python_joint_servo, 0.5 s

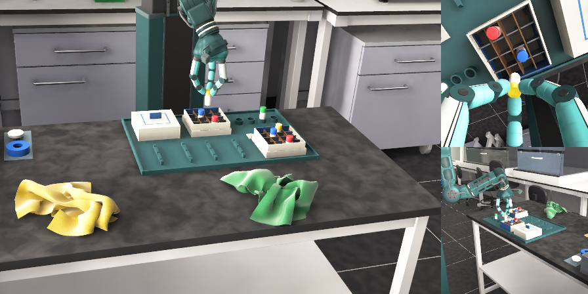R joints 35 -3 116 32 -89 131, 366 -130 956, 0 0 -100, -94 -35 0, 13, tips 0 -15 152, 13 7 152, -12 7 152. Torso joints 824. Base. Camera 1728 -956 1584, -75 48 -45, 51 86 7
arm.servo_j([0.615, -0.055, 2.032, 0.562, -1.546, 2.279])
arm.gripper.move(0.013)
arm.move_thumb(0.000, -0.015, 0.152)
arm.move_index(0.013, 0.007, 0.152)
arm.move_middle(-0.012, 0.007, 0.152)
torso.move(0.824)
base.move(0.000, 0.000, 0.000)

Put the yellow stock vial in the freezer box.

arm.servo_j([0.615, -0.068, 1.968, 0.564, -1.480, 2.237])
arm.gripper.move(0.000)
arm.move_thumb(0.000, -0.011, 0.150)
arm.move_index(0.007, 0.003, 0.148)
arm.move_middle(-0.005, 0.003, 0.148)
